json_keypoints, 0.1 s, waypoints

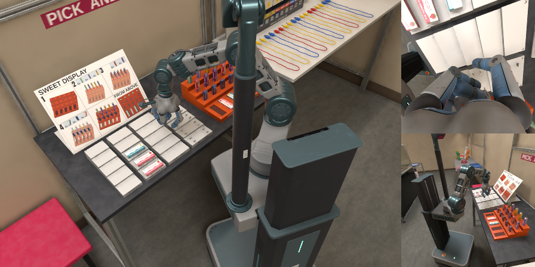R 384 300 943, 5 8 -100, 79 -61 -1, 0, tips 0 23 127, 26 0 158, 0 -18 94, -26 0 158. Base. Camera -615 425 1875, 68 -18 -71, -31 -95 -6
{"arm": {"points": [378.2, 290.7, 1062.8, 376.4, 306.2, 943.4, 392.3, 294.1, 943.3], "thumb": [0.0, 23.1, 126.7], "index": [25.9, 0.0, 158.0], "middle": [0.0, -17.6, 93.8], "ring": [-26.3, 0.0, 157.9]}, "base": [0.0, 0.0, 0.000]}

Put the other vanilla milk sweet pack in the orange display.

{"arm": {"points": [356.2, 356.1, 1066.8, 356.0, 373.4, 947.6, 368.8, 357.7, 947.1], "thumb": [0.0, 28.4, 120.5], "index": [26.0, 0.0, 158.0], "middle": [0.0, -22.6, 94.3], "ring": [-26.4, 0.0, 157.8]}, "base": [0.0, 0.0, 0.001]}
